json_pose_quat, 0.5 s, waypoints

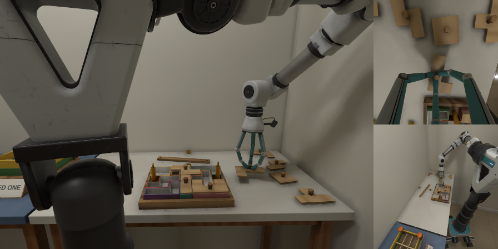R 260 -514 48, 1 0 -100, -73 69 0, 8, tips 0 -9 199, 11 6 199, -9 5 199. Base. Camera -301 -80 382, 93 -29 -24, -30 -95 -1
{"arm": {"position": [0.260, -0.514, 0.048], "rotation": [0.004, -0.395, 0.919, 0.001], "gripper": 0.008, "thumb": [0.000, -0.009, 0.199], "index": [0.011, 0.006, 0.199], "middle": [-0.009, 0.005, 0.199]}, "base": [0.000, 0.000, 0.000]}

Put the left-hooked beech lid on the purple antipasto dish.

{"arm": {"position": [0.283, -0.434, 0.137], "rotation": [0.004, -0.683, 0.731, -0.002], "gripper": 0.006, "thumb": [0.000, 0.006, 0.192], "index": [-0.010, -0.005, 0.190], "middle": [0.011, -0.004, 0.191]}}
